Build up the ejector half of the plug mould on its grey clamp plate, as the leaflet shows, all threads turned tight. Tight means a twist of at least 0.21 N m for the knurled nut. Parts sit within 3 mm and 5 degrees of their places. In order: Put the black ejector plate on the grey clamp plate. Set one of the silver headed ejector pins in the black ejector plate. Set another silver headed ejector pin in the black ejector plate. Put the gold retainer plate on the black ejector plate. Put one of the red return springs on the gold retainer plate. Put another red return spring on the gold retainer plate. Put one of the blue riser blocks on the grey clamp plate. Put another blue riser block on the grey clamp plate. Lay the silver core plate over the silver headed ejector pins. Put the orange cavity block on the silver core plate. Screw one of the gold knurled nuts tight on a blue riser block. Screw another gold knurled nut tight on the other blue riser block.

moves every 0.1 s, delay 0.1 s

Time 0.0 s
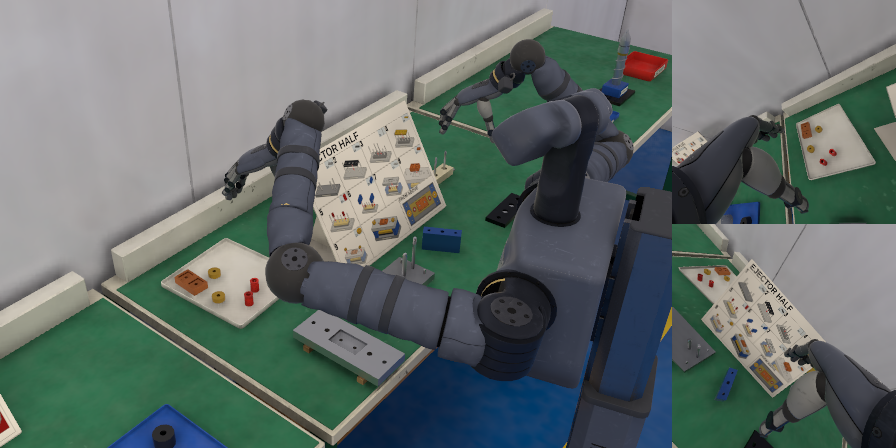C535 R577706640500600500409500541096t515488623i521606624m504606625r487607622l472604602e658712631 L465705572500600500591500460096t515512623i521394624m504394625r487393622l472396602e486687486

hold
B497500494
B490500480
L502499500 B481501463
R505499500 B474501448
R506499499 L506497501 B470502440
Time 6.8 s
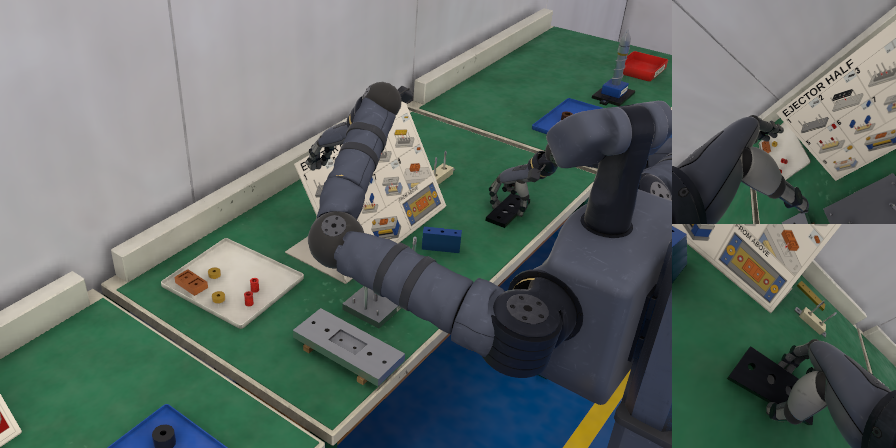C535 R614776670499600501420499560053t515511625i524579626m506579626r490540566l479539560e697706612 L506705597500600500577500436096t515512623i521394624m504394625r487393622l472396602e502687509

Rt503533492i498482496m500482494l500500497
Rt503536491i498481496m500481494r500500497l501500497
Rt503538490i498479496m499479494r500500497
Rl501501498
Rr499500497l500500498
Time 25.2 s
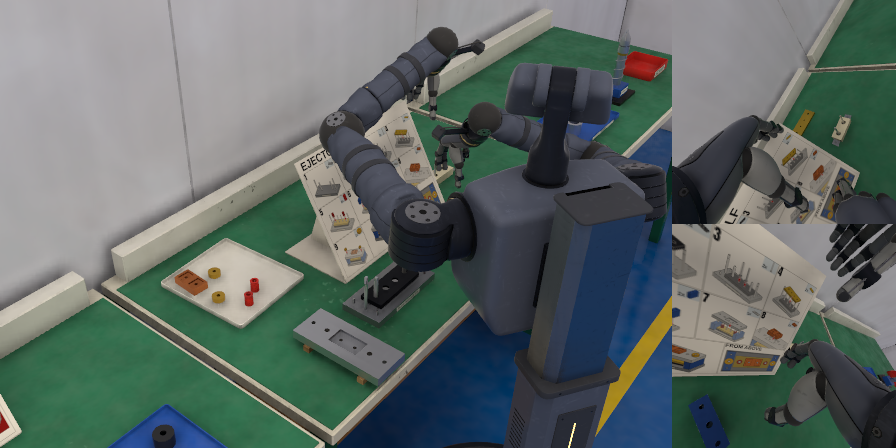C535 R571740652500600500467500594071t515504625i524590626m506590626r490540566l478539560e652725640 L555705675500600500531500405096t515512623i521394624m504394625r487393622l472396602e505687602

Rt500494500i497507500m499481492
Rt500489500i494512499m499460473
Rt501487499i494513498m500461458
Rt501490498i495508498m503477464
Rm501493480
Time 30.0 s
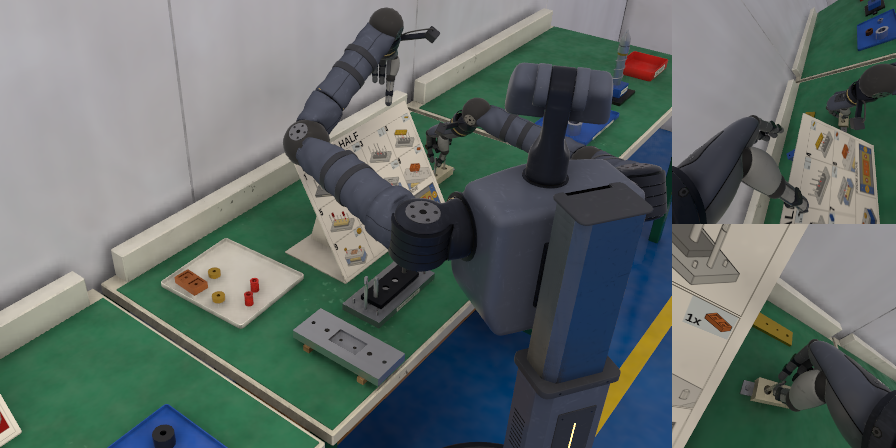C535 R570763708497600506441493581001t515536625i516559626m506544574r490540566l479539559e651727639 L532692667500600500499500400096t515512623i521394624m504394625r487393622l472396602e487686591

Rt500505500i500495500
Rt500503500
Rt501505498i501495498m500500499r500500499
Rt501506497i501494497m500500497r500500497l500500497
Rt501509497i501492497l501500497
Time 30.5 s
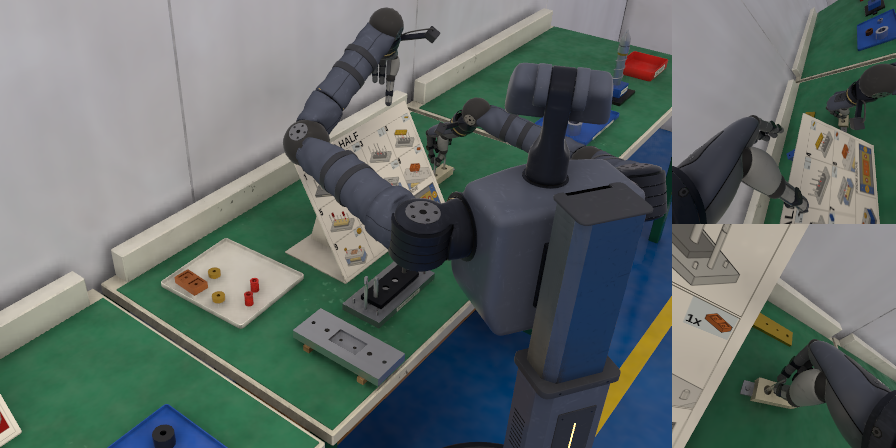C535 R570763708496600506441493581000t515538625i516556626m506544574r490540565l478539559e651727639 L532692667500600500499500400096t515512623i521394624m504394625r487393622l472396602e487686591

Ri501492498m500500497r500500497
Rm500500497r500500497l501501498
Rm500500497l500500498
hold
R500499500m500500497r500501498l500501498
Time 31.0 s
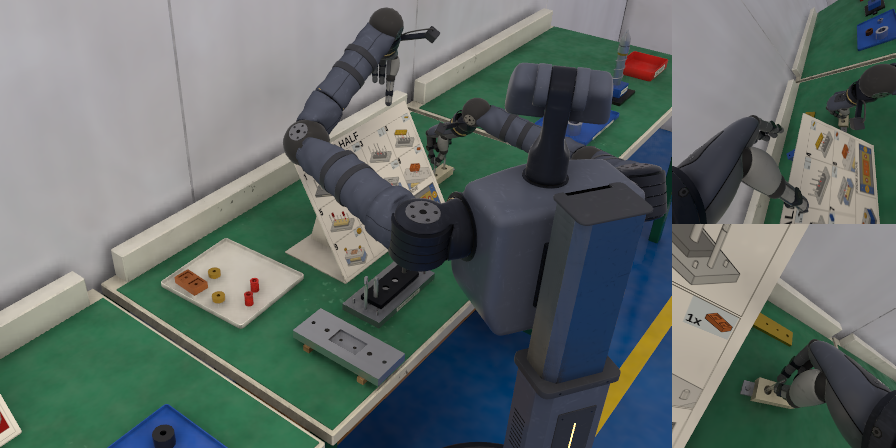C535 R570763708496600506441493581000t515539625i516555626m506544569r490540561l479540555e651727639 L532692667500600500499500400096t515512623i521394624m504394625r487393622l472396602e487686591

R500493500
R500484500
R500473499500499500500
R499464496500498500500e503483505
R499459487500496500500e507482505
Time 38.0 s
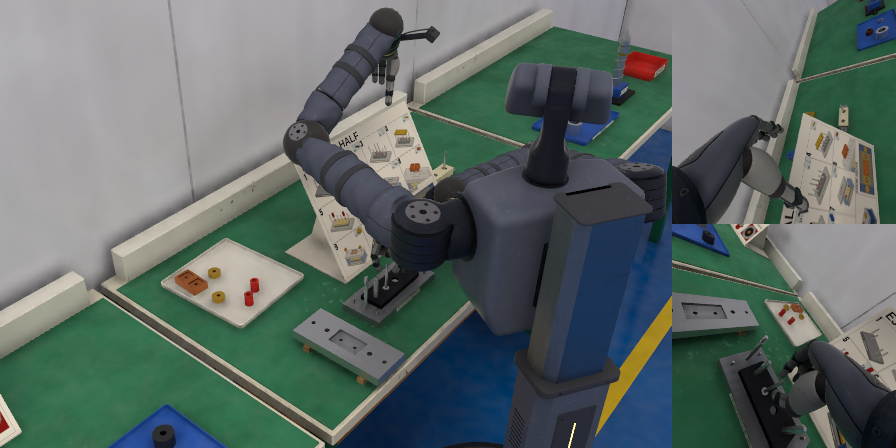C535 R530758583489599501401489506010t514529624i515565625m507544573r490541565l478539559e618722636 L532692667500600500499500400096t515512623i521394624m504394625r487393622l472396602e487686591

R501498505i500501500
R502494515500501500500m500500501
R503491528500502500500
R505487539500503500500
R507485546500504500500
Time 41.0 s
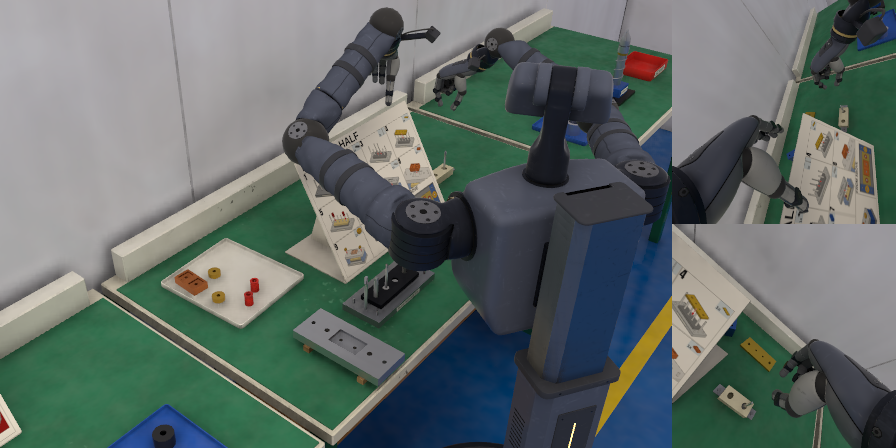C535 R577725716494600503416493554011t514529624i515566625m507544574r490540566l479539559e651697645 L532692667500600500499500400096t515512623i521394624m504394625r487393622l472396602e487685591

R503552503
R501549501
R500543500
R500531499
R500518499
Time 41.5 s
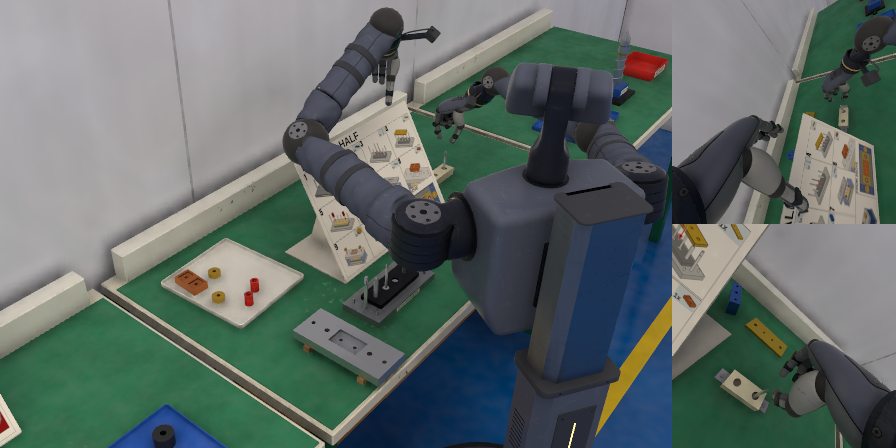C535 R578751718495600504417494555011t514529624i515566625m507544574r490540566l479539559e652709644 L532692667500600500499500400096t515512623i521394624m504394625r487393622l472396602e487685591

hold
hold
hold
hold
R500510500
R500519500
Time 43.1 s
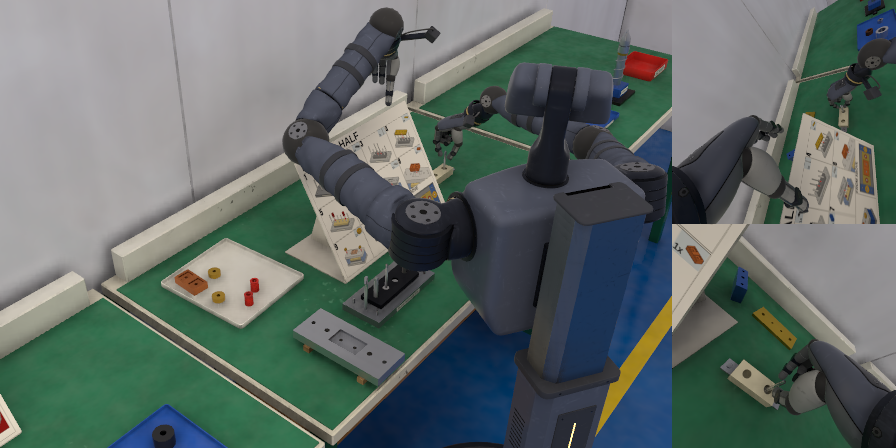C535 R578763718495600504417494556005t515533624i516561626m507544574r490540566l479539559e652716643 L532692667500600500499500400096t515512623i521394624m504394625r487393622l472396602e487685591

Rt500504500i501495500
Rt500506500i501495500
Rt500506500i501495500
Rt500501500i500496500
Rt500504498i500494498m500500499r500500499l500500499
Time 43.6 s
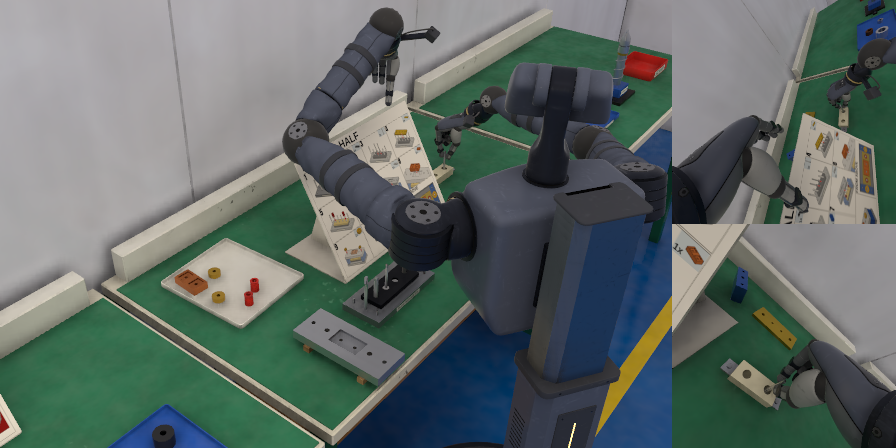C535 R578762718495600504417493556000t515537625i517555626m506544574r490540566l479539559e652716643 L532692667500600500499500400096t515512623i521394624m504394625r487393622l472396602e487685591

Rt501506497i501493497m500500497r500500497l500500497
Rt501510497i501493497
Rt501509498i501493498m500500497r500500497l501500497
R500499499m500500497r500500497
R500492499m500500497l500501498
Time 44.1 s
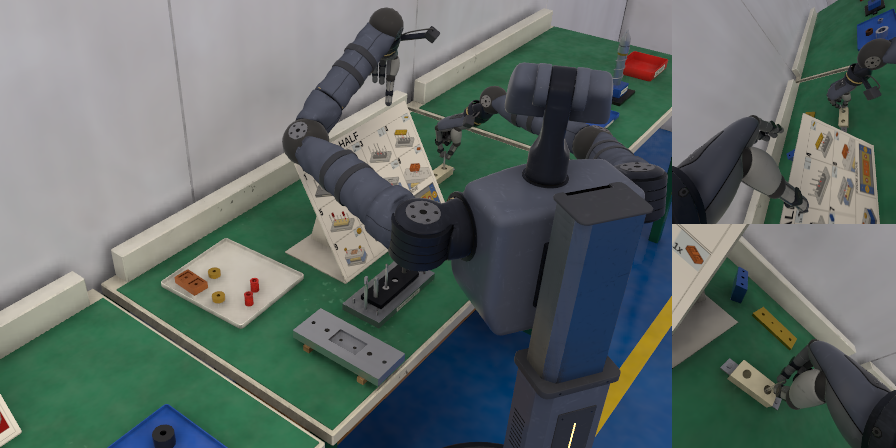C535 R578763718495600504417494556000t515538625i516554626m507544571r490540562l479539556e652716643 L532692667500600500499500400096t515512623i521394624m504394625r487393622l472396602e487685591

R500484500
R500473499i502491497m500500497r500501499l500501499e504484503
R499465496
R496458488500499500500
R492457477r500501499l500500499
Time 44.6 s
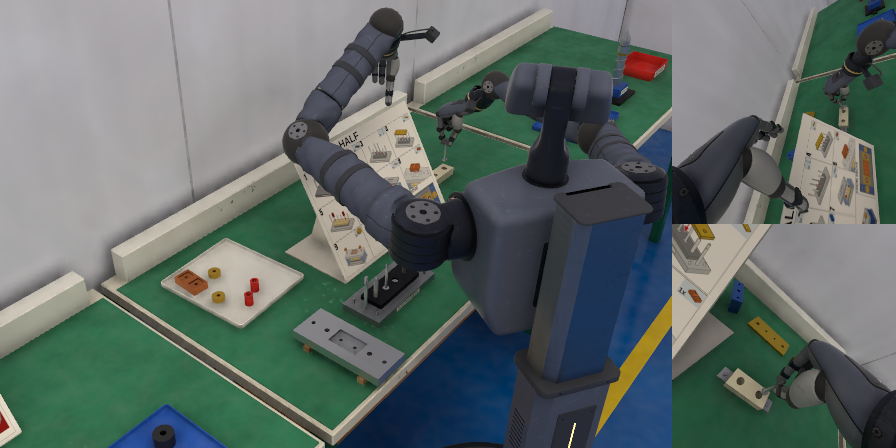C535 R577750716495600504417493555000t515538625i517554626m507544566r490541560l479540554e654710644 L532692667500600500499500400096t515512623i521394624m504394625r487393622l472396602e487685591

R488466466500499500500
R486478457500498500500
R484489451
R483495450499498500500e512496498
R483497449499498500500
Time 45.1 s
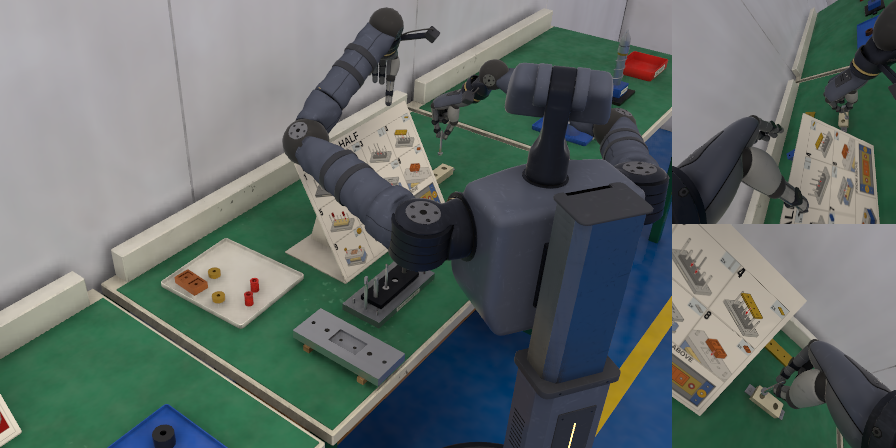C535 R570736694495600505416493553000t515537625i517554626m507544566r490541559l478540553e662705643 L532692667500600500499500400096t515512623i521394624m504394625r487393622l472396602e487685591

R483496449499498500500
R483497449499498500500
R482497449499498500500
R482497449500498500500
R483497449500497500500e491496502
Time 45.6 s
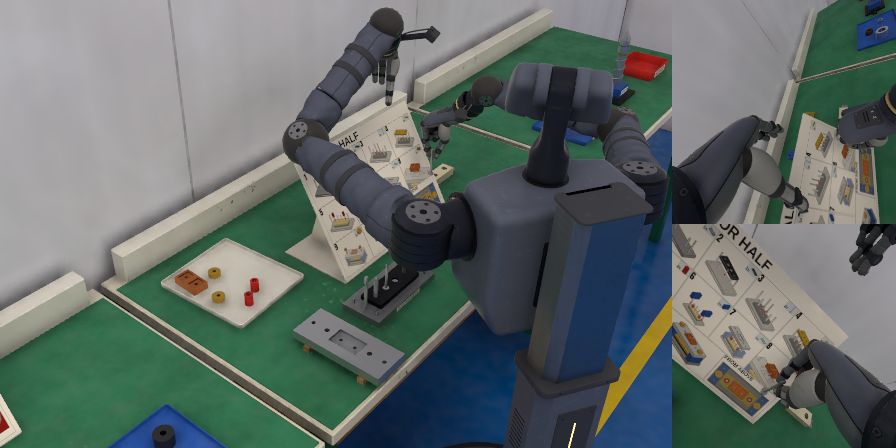C535 R561734666494600504414493550000t515537625i517554626m507544566r490541559l478540553e663704643 L532692667500600500499500400096t515512623i521394624m504394625r487393622l472396602e487685591

R483496449e485494503
R482496449499498500500e481494504
R483498450499498499500e477497503
R483496450500498500500t502508498i500493498e475497503
R483496449500498500500e470496502
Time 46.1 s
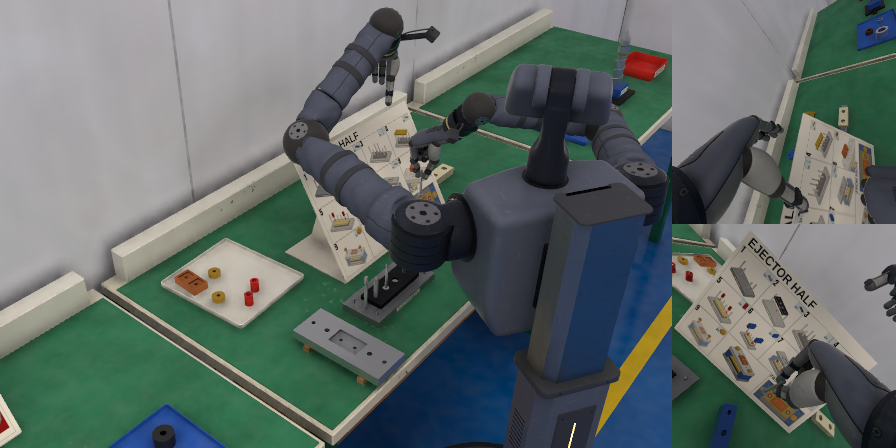C535 R551732639494600503412493547000t515537625i517554626m507544566r490541559l478540553e655702645 L532691667500600500499500400096t515512623i521394624m504394625r487393622l472396602e487685591

R483498449499497499500e467494501
R482496450e463491499
R483498449500498500500
R483500449500498500500
R483505450500498500500
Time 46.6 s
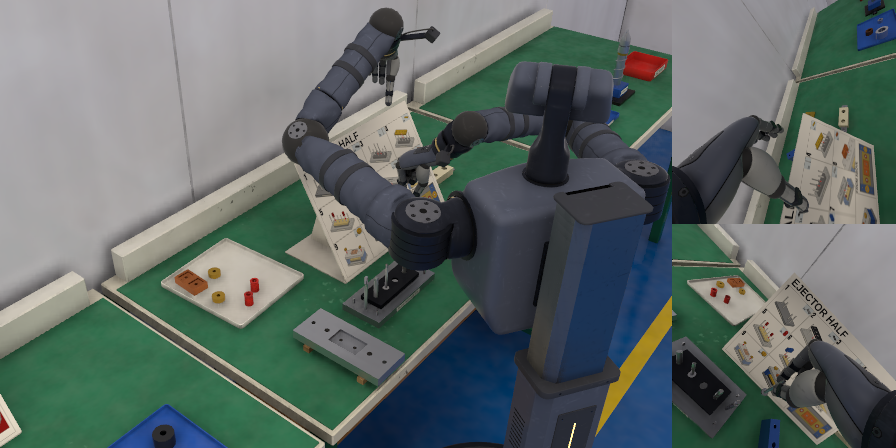C535 R542731611494600503410493543000t515538625i516554626m507544566r490541559l478540553e636699644 L532692667500600500499500400096t515512623i521394624m504394625r487393622l472396602e487685591

R485517455
R487529461500498500500
R491538473
R496542485e489521494
R499536493
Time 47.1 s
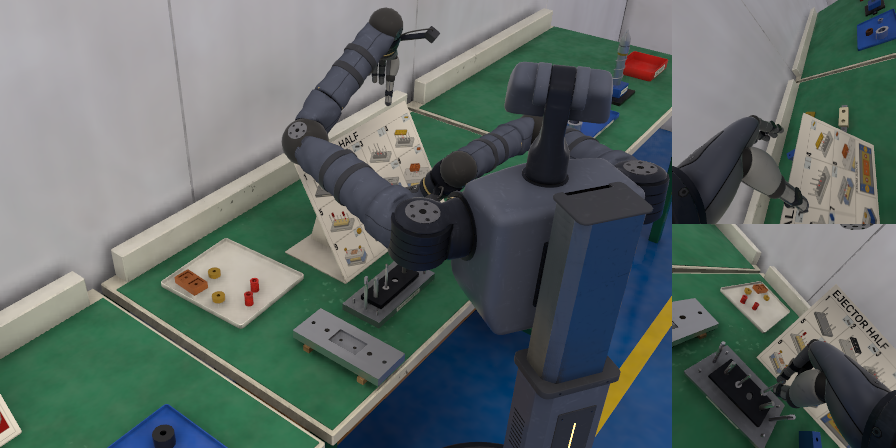C535 R535745590494600503409494541000t515538625i516554626m507544566r490541559l478540553e616704639 L532692667500600500499500400096t515512623i521394624m504394625r487393622l472396602e487685591

R500525498
R500513500
R500504500500499500500
hold
hold
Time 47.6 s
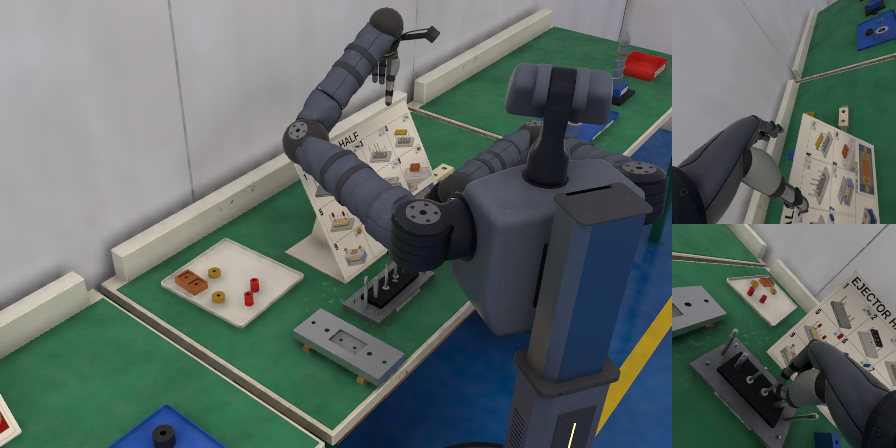C535 R535755589494600503409494540000t515538625i516554626m507544566r490541559l478540553e616710638 L532692667500600500499500400096t515512623i521394624m504394625r487393622l472396602e487685591

hold
R501501500500500502500
R502503500501500504500
R502504500501500503500
R501505500
hold
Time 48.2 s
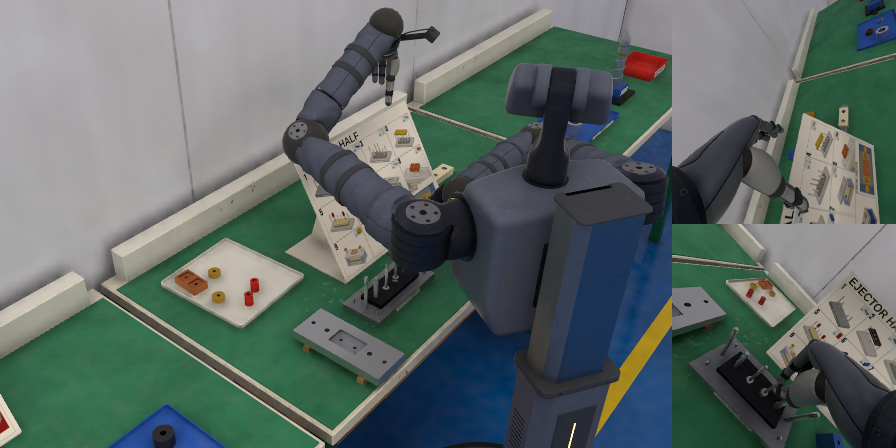C535 R535756589490599504409490540000t515538625i516554626m507544566r490541559l478540553e617712638 L532692667500600500499500400096t515512623i521394624m504394625r487393622l472396602e487685591

hold
hold
R500502499
R500503499
hold
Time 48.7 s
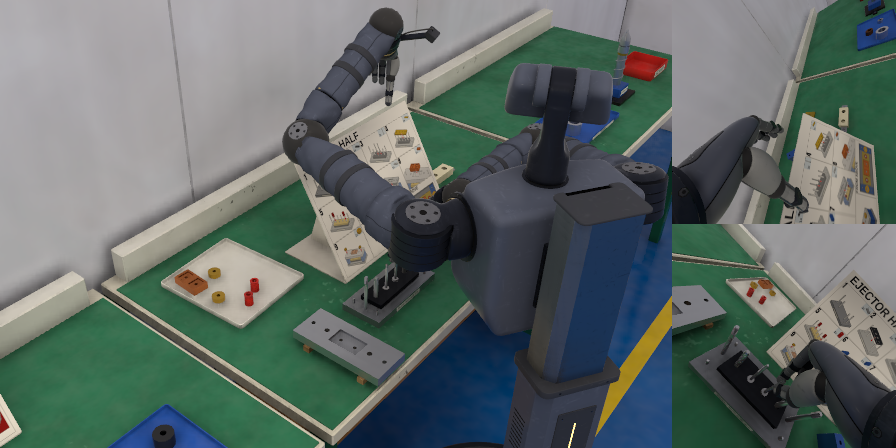C535 R535757589490599504409490540000t515538625i516554626m507544566r490541559l478540553e617713638 L532692667500600500499500400096t515512623i521394624m504394625r487393622l472396602e487685591

R500501500
hold
hold
Rt500506498i501494498
Rt500502499i500498499
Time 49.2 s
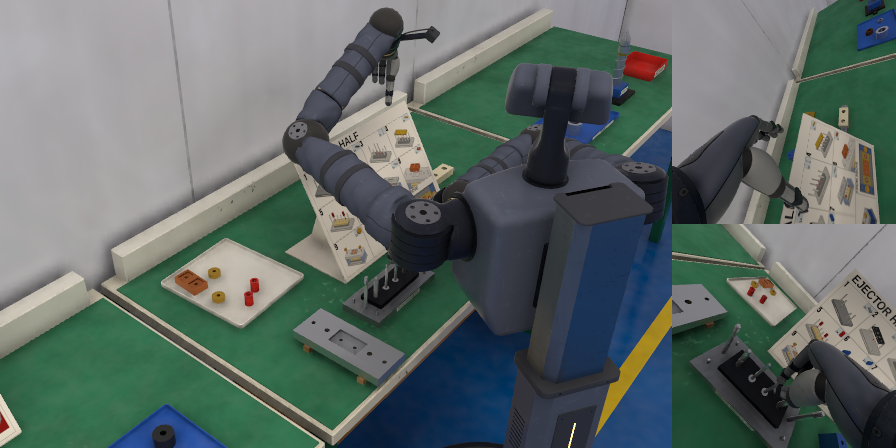C535 R535758589490599504409490540000t515538625i516554626m507544566r490541559l478540553e617713638 L532692667500600500499500400096t515512623i521394624m504394625r487393622l472396602e487685591

Rt500499500i500501500
Rt501498500i500502500
Rt501497500i500503500
Rt500496500i499504500
Rt500492500i499510500m500499503r500500502l500499502
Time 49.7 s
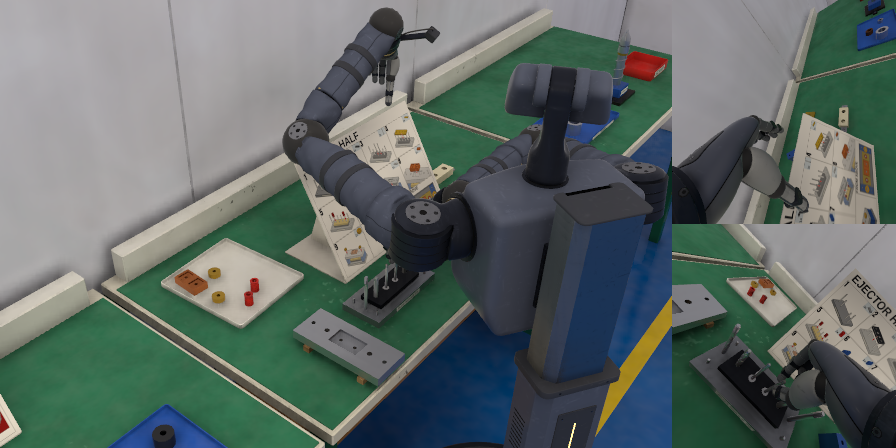C535 R535758589490599504409490540001t516535625i516557626m507544566r490541559l478540553e617713638 L532692667500600500499500400096t515512623i521394624m504394625r487393622l472396602e487685591

Rt500495499i499508499m500498504r500498503l501498503
Ri500505499m500498504r500498504l501498503
Rm500500502l501499502
Rm500500502r500500502l500500502
R500499500t499500500r500500502
R500498500i499499500m500500502
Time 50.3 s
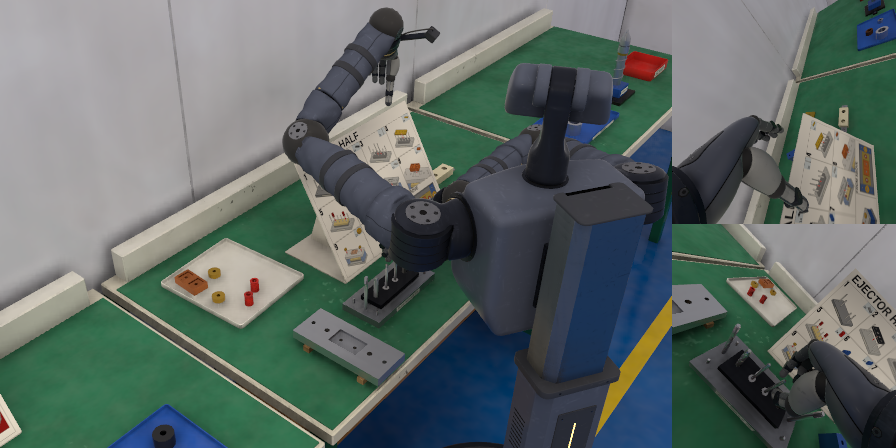C535 R535758589490599504409490540009t516529624i516565625m507542571r490539564l479538557e617713638 L532692667500600500499500400096t515512623i521394624m504394625r487393622l472396602e487685591

R500493500r500501502l500500501
R500486500i500499500m500501501
R500482499m499501501l500501501
R500482499
R500489500m500501501
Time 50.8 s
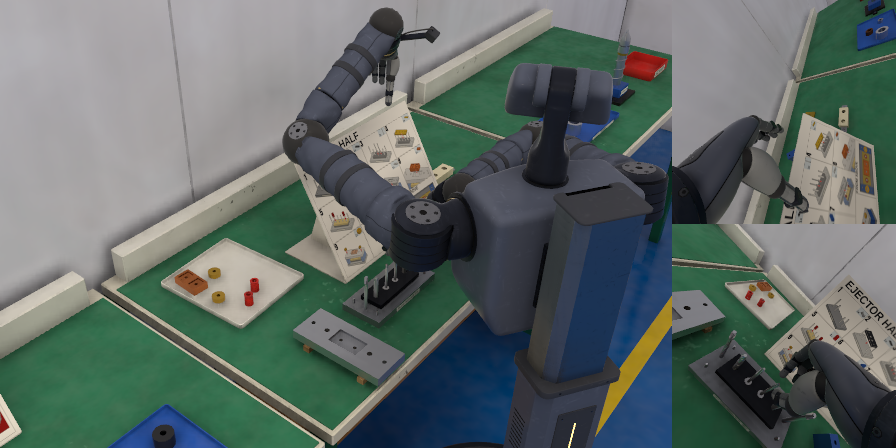C535 R535752589490599504409490540009t515529624i515565625m507543573r490540566l478539559e617710639 L532692667500600500499500400096t515512623i521394624m504394625r487393622l472396602e487685591

Rm500501501
hold
hold
hold
R500497509e506493503
R500493520
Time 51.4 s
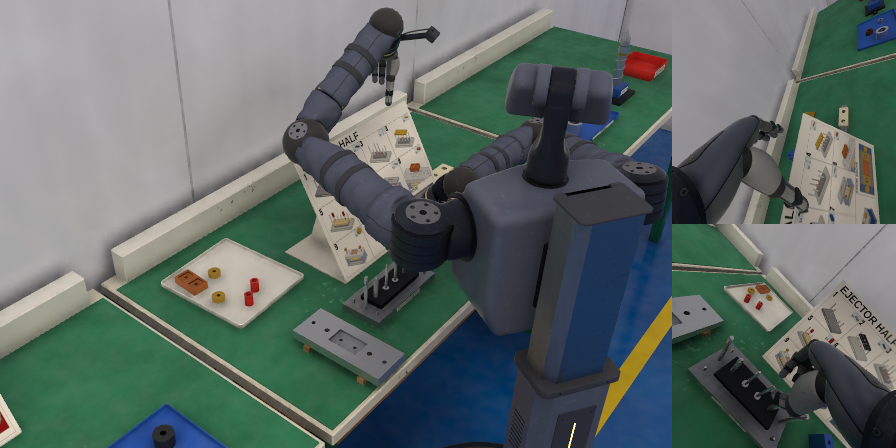C535 R535750589490599504409490540010t515529624i515564625m506544574r490540566l478539559e616709639 L532692667500600500499500400096t515512623i521394624m504394625r487393622l472396602e487685591

R501489532499499499500
R502486541499498498500
R504484546499497498500
R507483547499497498500
R512482546499497497500
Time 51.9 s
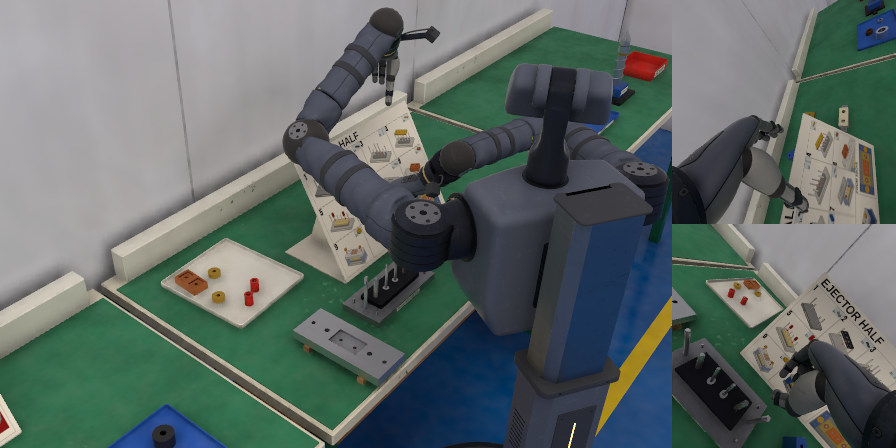C535 R536744607493600502408492537010t515529624i515564625m506544574r490540566l478539559e629704643 L532692667500600500499500400096t515512623i521394624m504394625r487393622l472396602e487685591

R517482544499497497500e532485504
R524482540499497498500
R530483535499497498500
R534484530500497498500
R533486525500498498500
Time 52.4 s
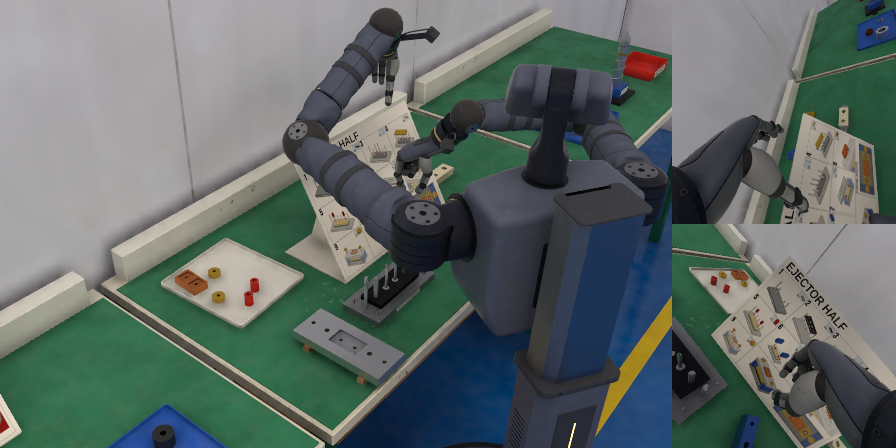C535 R547734630497600500405497532010t515529624i515564625m506544574r490540566l478539559e648698645 L532692667500600500499500400096t515512623i521394624m504394625r487393622l472396602e487685591

R526490519500498498500
R517494513
R508497506
hold
R500500500
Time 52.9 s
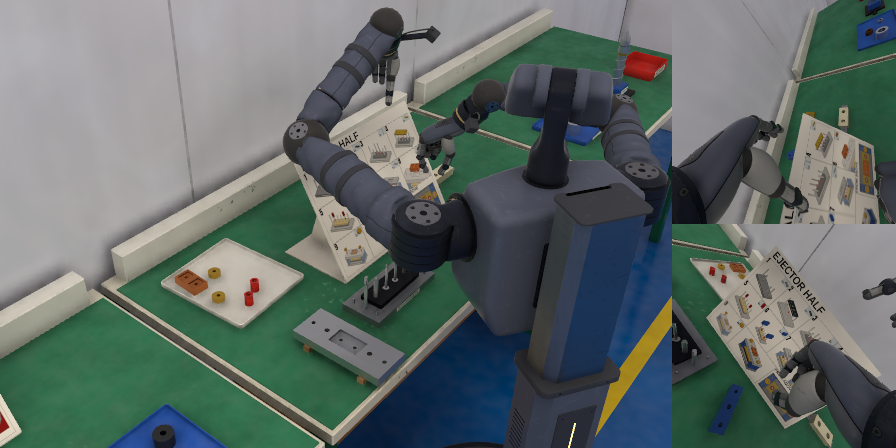C535 R559729639500600500404499529010t515529624i515564625m506544574r490540566l478539559e661696644 L532692667500600500499500400096t515512623i521394624m504394625r487393622l472396602e487685591

hold
B500500501
B500500508
B500500520
L498500499 B500500535
R498500499 B500500548
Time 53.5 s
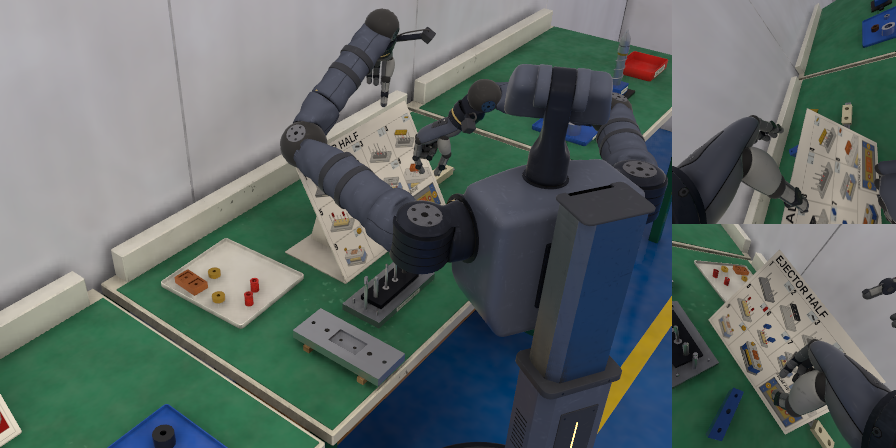C535 R555729638500600500403499526010t515529624i515564625m506544574r490540566l478539559e658696645 L527692665499600500502500400096t515512623i521394624m504394625r487393622l472396602e485685588

L497500498 B500500558
B500500566
R500500499 B500500571
B500500573
B500500571
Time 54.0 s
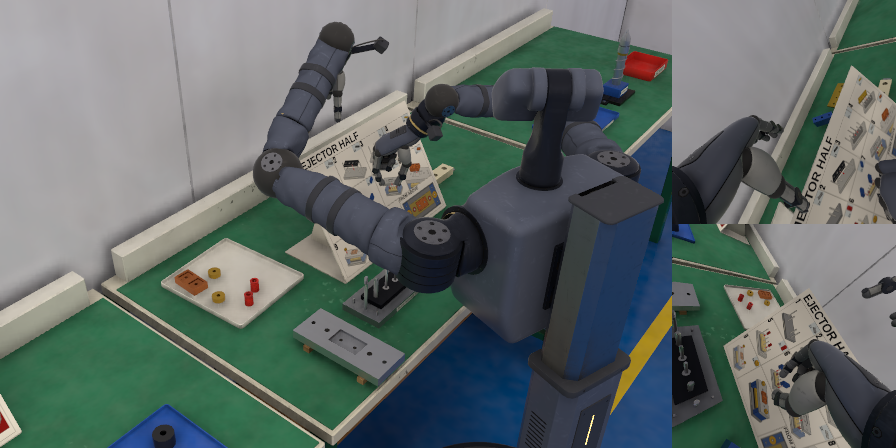C535 R530729625500600500400500502010t515529624i515564625m506544574r490540566l478539559e630696656 L496692643500600500526500404096t515512623i521394624m504394625r487393622l472396602e475686561

B500500567
B500500561
B500500551
B500500539
L501500501 B500500526
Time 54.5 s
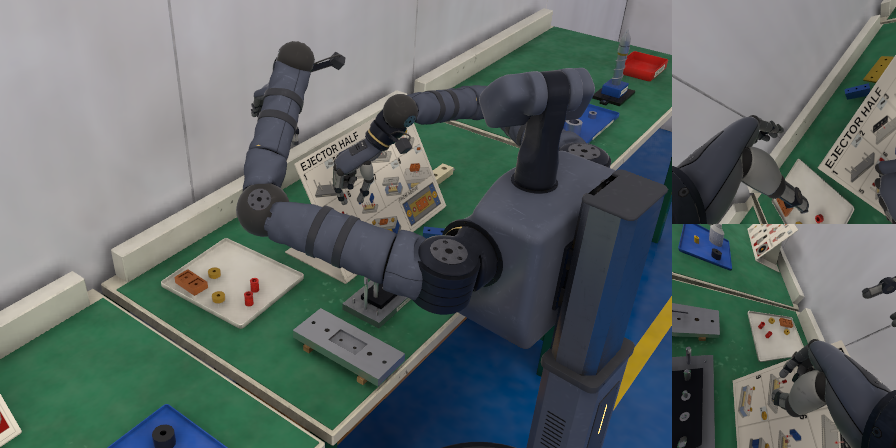C535 R510729606500600500402500479010t515529624i515564625m506544574r490540566l478539559e598696660 L472692617500600500548500412096t515512623i521394624m504394625r487393622l472396602e471686530

B500500512
R501500502 L502500502
hold
hold
hold
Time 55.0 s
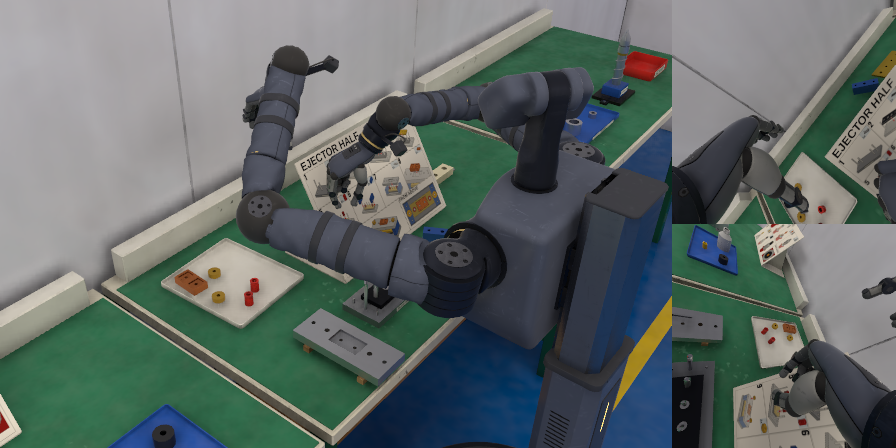C535 R508729604500600500403500476010t515529624i515564625m506544574r490540566l478539559e592696660 L470692613500600500550500414096t515512623i521394624m504394625r487393622l472396602e471686524

R500500499500500499500
hold
hold
hold
Rt500497501i500504501m500500502
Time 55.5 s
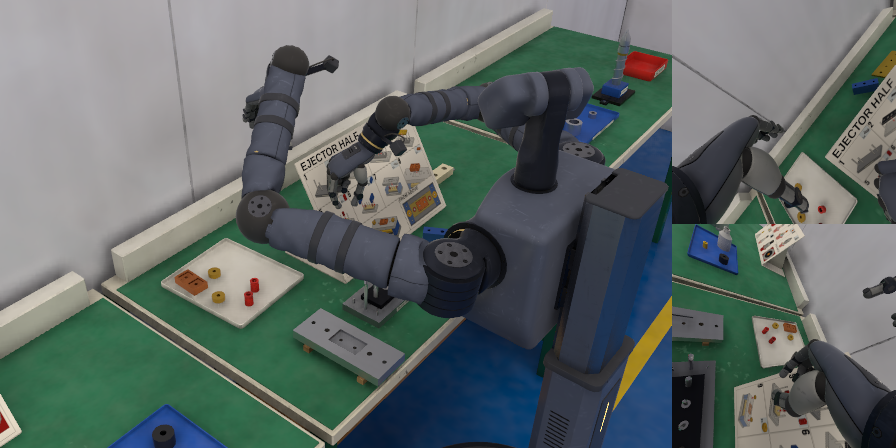C535 R508729604500600500403500476010t515529624i515564625m506544574r490540566l478539559e592696660 L470692613500600500550500414096t515512623i521394624m504394625r487393622l472396602e471686524

Rt500486502i500517502m499501516
Rt500472502i502526502m498519539
Rt501468499i505531499m499551546
Rt501473496i505523497m500554532
Ri506514497m502538511
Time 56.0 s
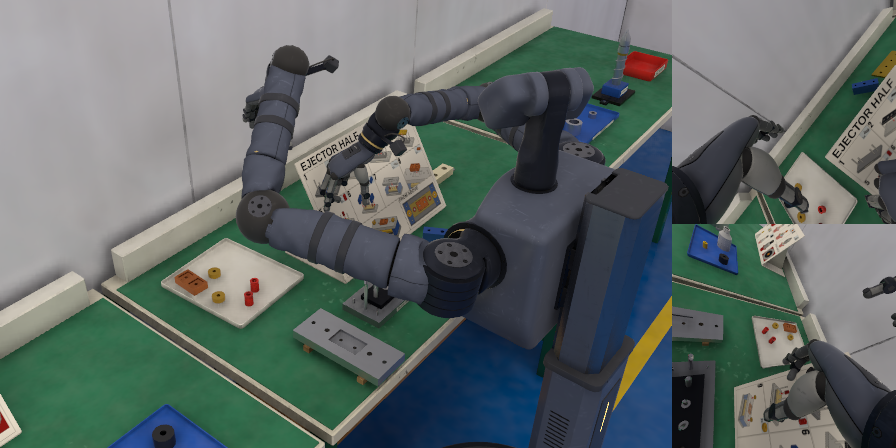C535 R508729604500600500403500476073t515499626i519597627m504576622r490540566l478539559e592696660 L470692613500600500550500414096t515512623i521394624m504394625r487393622l472396602e471686524

Rm502520500
Rt500497500m501509499
hold
hold
hold
hold
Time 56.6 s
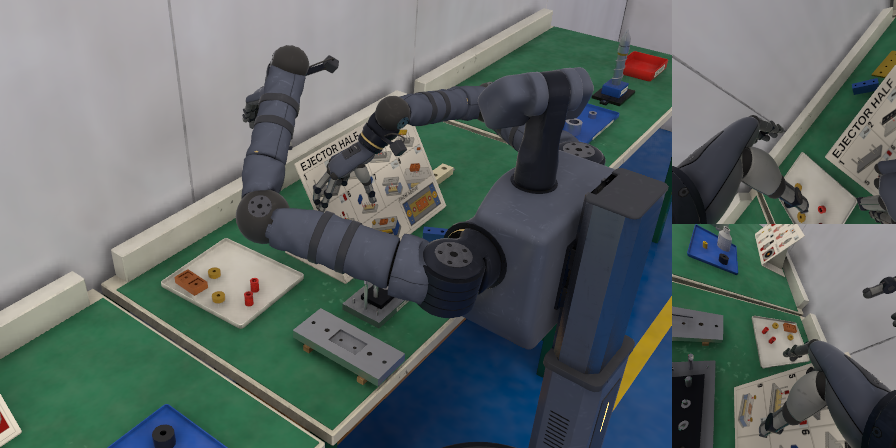C535 R508729604500600500403500476096t515488623i523604625m506606625r490540566l478539559e592696660 L470692613500600500550500414096t515512623i521394624m504394625r487393622l472396602e471686524

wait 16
R507496507500501500500t500507502i500497501m500498500
R515491517500503500500t500516502i500489501m500490500
R524485526500505500500i500488500m500488500
R530481533500507500500t499506500i500491499m500489500
R532479538500508500500t499501499i500498499m500495500
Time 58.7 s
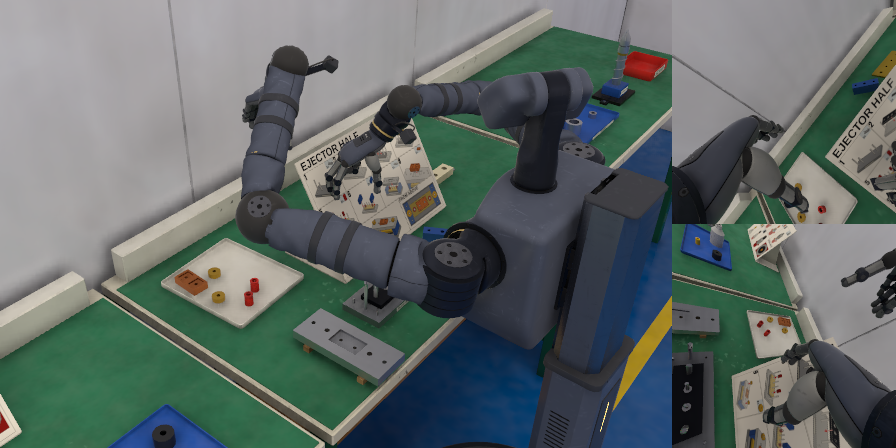C535 R515725612500600500402500481076t516502625i523592626m506595625r490540566l478539559e600695662 L470692613500600500550500414096t515512623i521394624m504394625r487393622l472396602e471686524

R531479541500508500500m500499500
R527480543500509500500t500507500i500496500m500497499r500500499l501500499e542493503
R524481545500510500500t500501500i500499500m500498500r499500500l501500500e537492500
R521482547500511500500r500499500
R519482548500511500500l500500501
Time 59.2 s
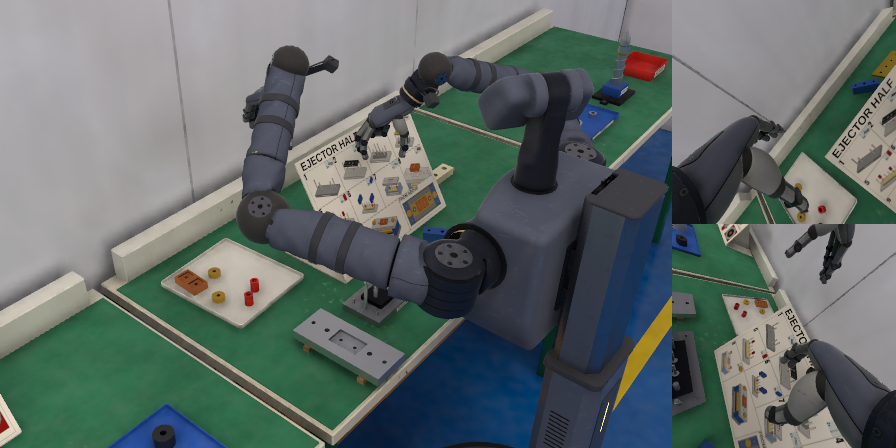C535 R530714636499600500400499499070t515505625i523589625m506590625r490540566l479539559e623692665 L470692613500600500550500414096t515512623i521394624m504394625r487393622l472396602e471686524

R516484549500511499500
R512485551500511500500
R508485552500512500500r500501500
R506486552501512500500
R503488553501512500500e498494500
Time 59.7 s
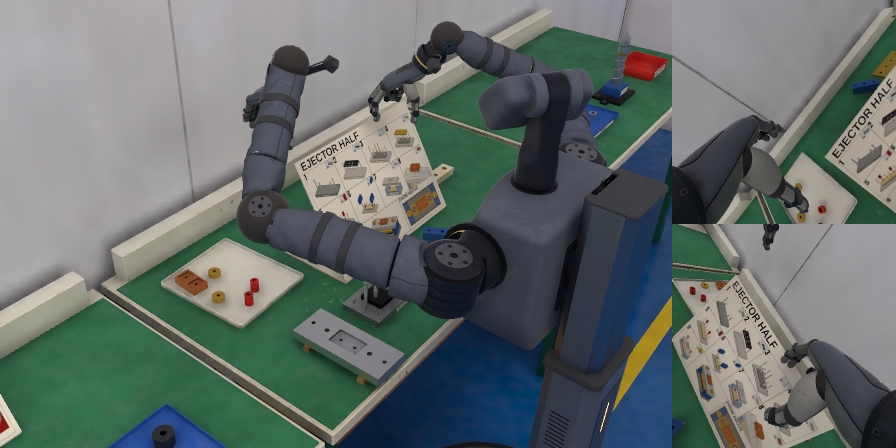C535 R537705664499600499402499521072t515504624i523590625m506590625r490540566l479539560e633691664 L470692613499600500550500414096t515512623i521394624m504394625r487393622l472396602e471686524

R501489553501512500500e495491500
R499489553501512500500
R498489553501511500500
R498490554501511500500
R498489553501511501500
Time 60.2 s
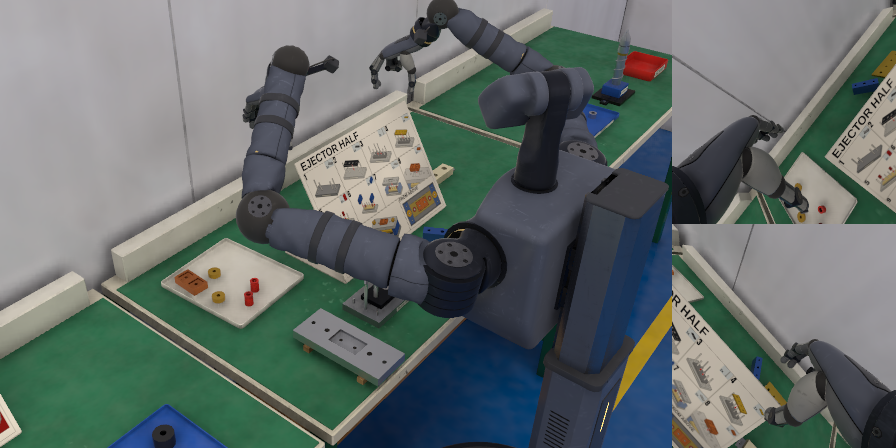C535 R538699693499600500409499541072t515504624i523590625m506590625r490540566l479539560e629688664 L470692613499600500550500414096t515512623i521394624m504394625r487393622l472396602e471686524

R498489553501511501500
R498491553501511500500
R497497553501510500500
R497507552502509500500
R498524543502509500500
